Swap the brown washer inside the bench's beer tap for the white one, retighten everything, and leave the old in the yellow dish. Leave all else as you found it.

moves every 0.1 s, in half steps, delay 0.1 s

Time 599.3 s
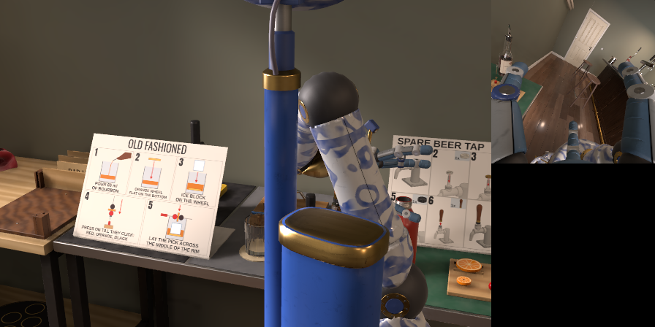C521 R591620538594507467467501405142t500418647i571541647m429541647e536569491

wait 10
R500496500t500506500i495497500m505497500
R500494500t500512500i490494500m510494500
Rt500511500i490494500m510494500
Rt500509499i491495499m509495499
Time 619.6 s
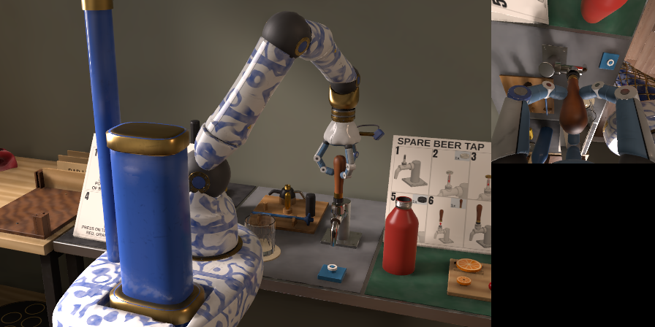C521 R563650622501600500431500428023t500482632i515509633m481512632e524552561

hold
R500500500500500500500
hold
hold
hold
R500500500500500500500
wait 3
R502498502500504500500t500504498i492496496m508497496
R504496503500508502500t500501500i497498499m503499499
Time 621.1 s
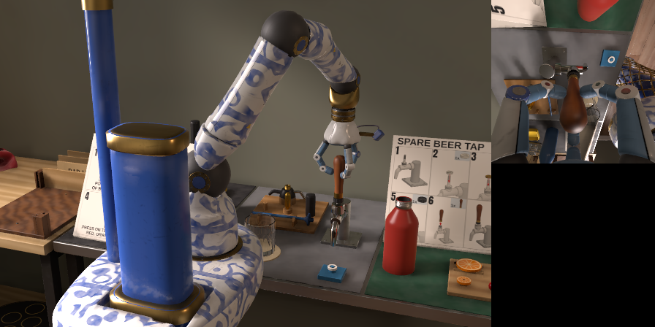C521 R564650622500600500418500443027t500480632i518510633m479513633e522551562

R500500500500606500500t500496500i502502499m497501499
R498500500500610500500
R498502502500612500500i501502499m499500500
R500502502498610500500i500501499m502499500
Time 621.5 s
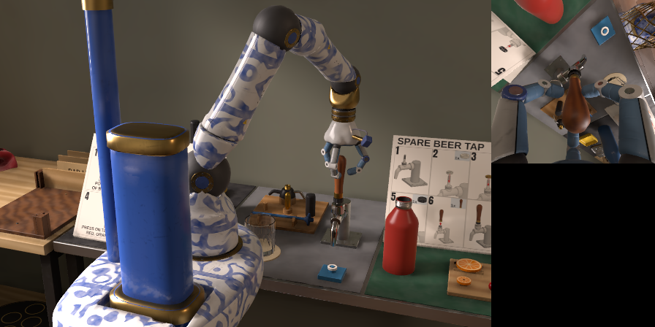C521 R564650622500600500400500508033t500476632i520511633m477514632e519550565

R500500500498610500500
R500500500500612500500
R498500500500612500500
R500500500500610500500i498500500
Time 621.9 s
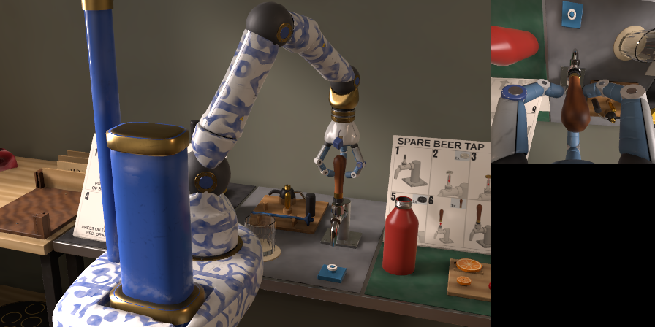C521 R563650622500600500446500584033t500476632i521512632m479513632e515548570

R500500500500610500500
R500502500500610500500i498499500e494500509
R500502500500612500500
R500502500500610500500
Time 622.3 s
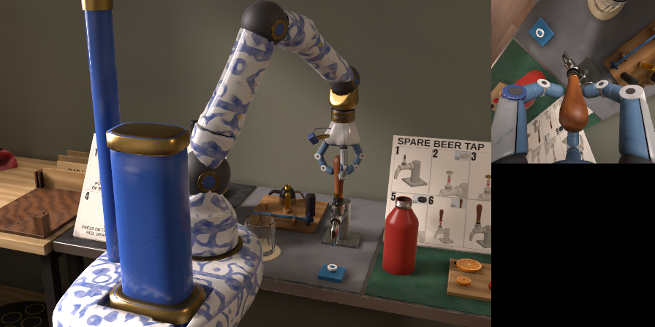C521 R563650622500600500513500599032t500476632i520512633m479513632e513548572

R500500500500610500500
R500500500500612500500
R500500500500612500500i501500500
R498502500500612500500
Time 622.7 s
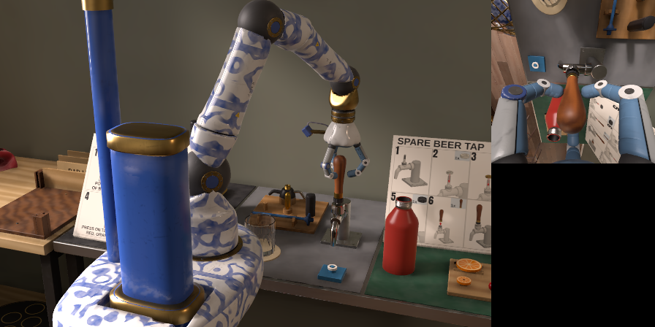C521 R563651622500600500586500551031t500476632i519511632m479513632e511547576

R498502500498610500500
R500500500498610500500i502501500
R500500500500610500500t500499501i502501500m500500501
R500500500500610500500e497498504
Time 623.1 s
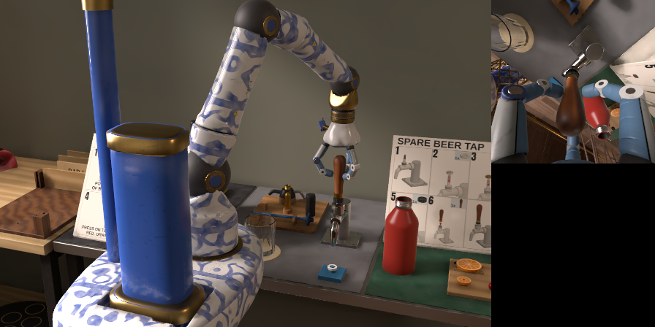C521 R563651622500600500599500483032t500476632i521512633m479513632e509547578

R500502500500610500500
R500502500500610498500
R498500500500612498500m499500500
R498500500500612500500
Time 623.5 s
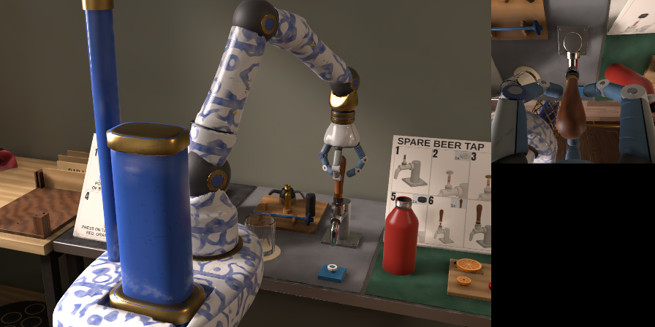C521 R563651622500600500556500417034t500475633i522513633m479513632e508547579

R500502500500610500500
R500502502500610500500
R500500500498610500500
R500500500498606500500t500503500i498499500m502499500
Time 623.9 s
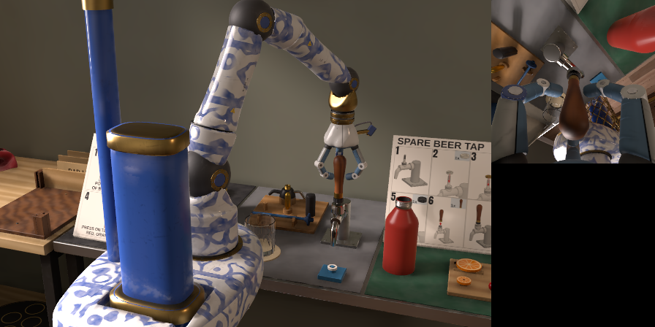C521 R563652622500600500479500402035t500475633i522513633m478513633e506547581

R500500500500580500500t500505500i496497500m504498500
R500500500500548500500t500505500
R500500500500524500500t500504500i496497500m504498500
R500500500500510500500t500503500i499500500m504498500
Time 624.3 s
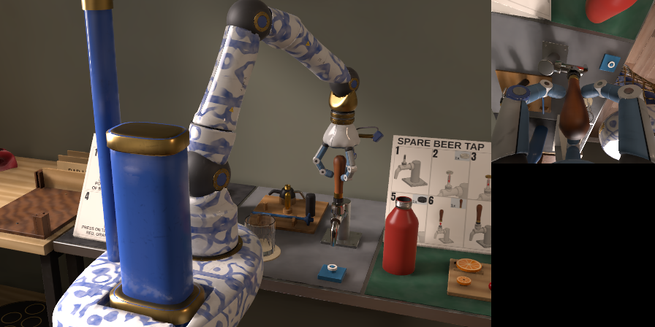C521 R563652622500600500433500426026t500480633i519510633m481511633e505547584

Rt500503500i500501500m500499500
R500500500500490500500t500499499i499500499m501499499
R500500500500454500500t500501498i494497497m504498497
R500500500500416500500t500503497i491495495m508496495
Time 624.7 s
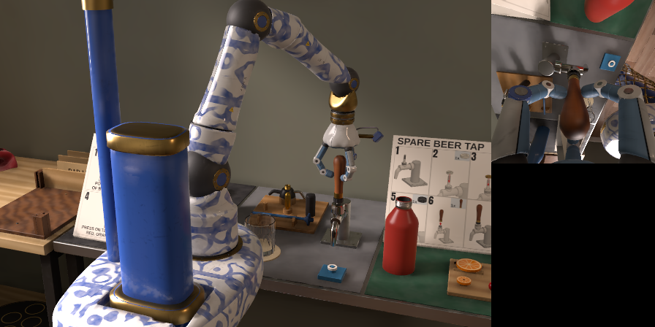C521 R563652622500600500442500418025t500480632i518511633m481510633e505547583

R500498500500396500500t500506497i490493494m510495495e511500484
R500498500500392500500
R502498500500392500500
R500498500500392500500
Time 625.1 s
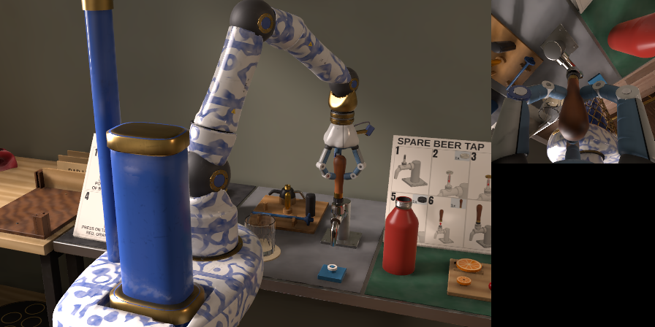C521 R563652622500600500506500400023t500481632i517510632m482509632e507547581

R502498500502392500500m510497495
R502498500502392500500
R502498500500394500500
R502498500500392500500
